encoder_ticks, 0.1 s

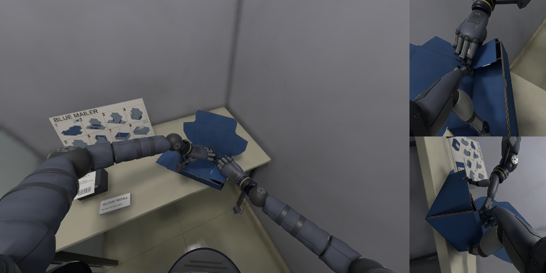R joints 11 34 -49 98 -46 -11 39, 531 -80 67, 78 7 -62, 30 83 47, 59, tips 16 11 125, 19 88 125, 4 83 125, -13 82 121, -28 84 110. L joints 64 31 -93 83 83 -36 -37, 545 51 61, 15 4 -99, -17 99 1, 96, tips 15 37 107, 22 -124 111, 4 -129 109, -13 -131 104, -31 -125 83. Torso joints 771. Base. Camera 130 4 703, 69 4 -73, 5 -100 0
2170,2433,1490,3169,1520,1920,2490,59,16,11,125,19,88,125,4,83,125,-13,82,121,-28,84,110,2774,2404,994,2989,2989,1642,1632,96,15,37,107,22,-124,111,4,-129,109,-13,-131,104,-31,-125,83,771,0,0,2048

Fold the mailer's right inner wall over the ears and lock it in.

2170,2431,1486,3160,1521,1919,2490,39,15,16,124,20,79,125,4,81,125,-13,77,121,-28,79,110,2823,2425,991,3030,2982,1599,1758,96,15,37,107,21,-130,106,4,-131,108,-13,-131,104,-30,-125,83,772,0,0,2048
